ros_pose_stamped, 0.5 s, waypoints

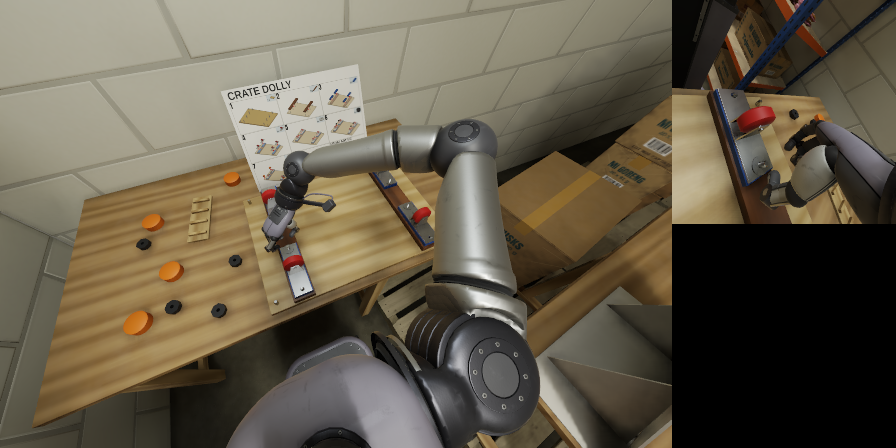R 416 -14 83, 0 0 -100, -42 91 0, 20, tips 14 17 91, 14 62 91, 6 36 62, -8 33 56. Base. Head -23 57. Camera 115 -28 593, 50 -21 -84, -39 -92 0
pose: {position: {x: 0.4160, y: -0.0140, z: 0.0833}, orientation: {x: 0.216, y: -0.976, z: 0.000, w: 0.000}}
gripper: {position: 0.0199}
thumb: {thumb_x: 0.0138, thumb_y: 0.0166, thumb_z: 0.0908}
index: {index_x: 0.0136, index_y: 0.0621, index_z: 0.0913}
middle: {middle_x: 0.0056, middle_y: 0.0361, middle_z: 0.0620}
ring: {ring_x: -0.0082, ring_y: 0.0335, ring_z: 0.0555}
base: {forward: 0.0000, left: 0.0000, turn_left: 0.000}
head: {pan: -0.398, tilt: 0.999}

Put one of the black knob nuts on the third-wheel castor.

pose: {position: {x: 0.4162, y: -0.0137, z: 0.0855}, orientation: {x: 0.216, y: -0.976, z: 0.000, w: 0.002}}
gripper: {position: 0.0264}
thumb: {thumb_x: 0.0138, thumb_y: 0.0106, thumb_z: 0.0988}
index: {index_x: 0.0116, index_y: 0.0711, index_z: 0.1013}
middle: {middle_x: 0.0056, middle_y: 0.0361, middle_z: 0.0617}
ring: {ring_x: -0.0082, ring_y: 0.0334, ring_z: 0.0557}
base: {forward: 0.0002, left: 0.0001, turn_left: 0.000}
